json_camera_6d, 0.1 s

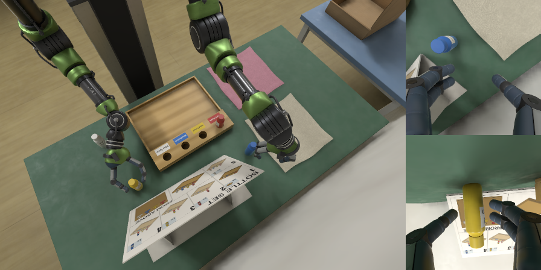R -253 178 787, 51 85 8, 83 -52 23, 51, tips 0 -34 145, 12 34 146, -12 34 147. L 239 76 748, -1 39 92, 95 28 -11, 60, tips 0 39 146, 12 -38 146, -12 -38 146. Base. Camera 844, 1 -39 -92
{"right": {"position": [-0.253, 0.178, 0.787], "rotation": [-0.238, 0.047, 0.970, 0.825, -0.517, 0.227], "gripper": 0.051, "thumb": [0.000, -0.034, 0.145], "index": [0.012, 0.034, 0.146], "middle": [-0.012, 0.034, 0.147]}, "left": {"position": [0.239, 0.076, 0.748], "rotation": [0.299, -0.877, 0.377, 0.954, 0.278, -0.109], "gripper": 0.060, "thumb": [0.000, 0.039, 0.146], "index": [0.012, -0.038, 0.146], "middle": [-0.012, -0.038, 0.146]}, "base": [0.000, 0.000, 0.000]}

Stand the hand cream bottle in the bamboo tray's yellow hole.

{"right": {"position": [-0.252, 0.178, 0.785], "rotation": [-0.249, 0.030, 0.968, 0.825, -0.516, 0.229], "gripper": 0.051, "thumb": [0.000, -0.035, 0.145], "index": [0.012, 0.033, 0.146], "middle": [-0.012, 0.034, 0.147]}, "left": {"position": [0.239, 0.076, 0.748], "rotation": [0.299, -0.877, 0.375, 0.954, 0.279, -0.108], "gripper": 0.060, "thumb": [0.000, 0.039, 0.145], "index": [0.012, -0.039, 0.146], "middle": [-0.012, -0.039, 0.146]}, "base": [0.000, 0.000, 0.000]}
